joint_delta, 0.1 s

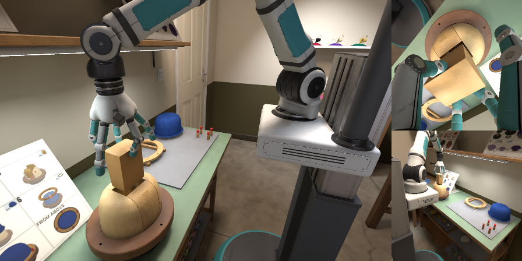R joints -42 31 89 -1 62 50, 496 380 1096, -1 -3 -100, 99 -13 -1, 53, tips 0 -37 146, 89 -29 145, 19 27 145, -19 27 146, -89 -29 145. Torso joints 767. Base. Camera 167 740 1349, 30 -86 -40, -94 -34 2

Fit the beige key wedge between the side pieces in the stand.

R491520478483520514485t500524490i500500500m501482494r499481494l500500500 B500500500
